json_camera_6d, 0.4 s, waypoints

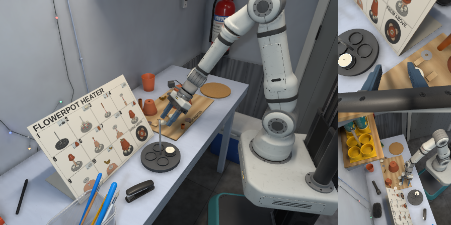R -12 31 1037, -58 79 21, -43 -52 74, 52. Camera 1500, 0 -82 -57
{"arm": {"position": [-0.012, 0.031, 1.037], "rotation": [-0.694, -0.335, -0.637, -0.430, -0.517, 0.740], "gripper": 0.052}}

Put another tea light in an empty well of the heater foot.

{"arm": {"position": [0.000, -0.016, 1.107], "rotation": [-0.799, -0.488, -0.352, -0.010, -0.574, 0.819], "gripper": 0.052}}
